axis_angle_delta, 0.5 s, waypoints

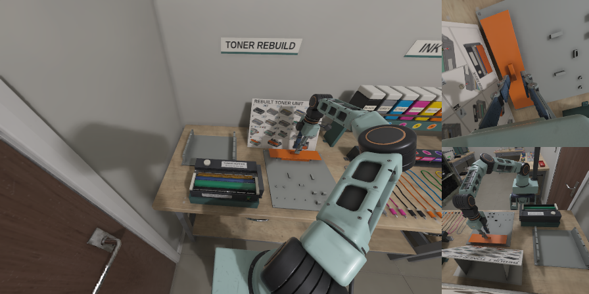R 625 -242 968, -2 1 -100, -100 3 2, 30. Base. Camera 2 141 1560, 71 6 -70, 8 -100 0

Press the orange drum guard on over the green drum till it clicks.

position: 0.8 -0.6 -0.1; rotation: -0.22 -0.25 0.94 2.1
base: 0.0 0.0 0.0
